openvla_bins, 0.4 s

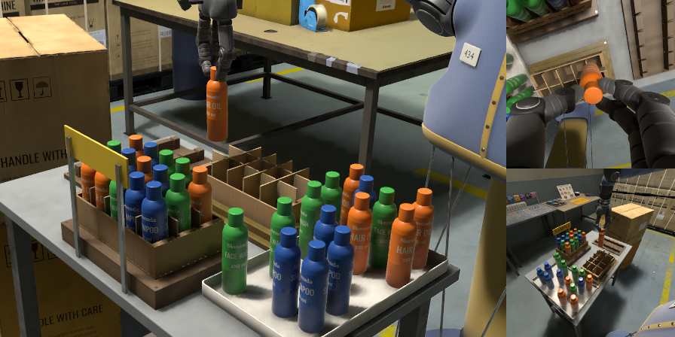R -73 -208 1433, -3 91 42, -39 -40 83, 16, tips 0 -20 176, 15 20 178, -15 18 178. Base. Camera 706, 3 -91 -40

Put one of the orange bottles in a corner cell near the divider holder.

122 136 139 128 133 130 2 128 128 128 128 127 128 128 128 128 128 128 128
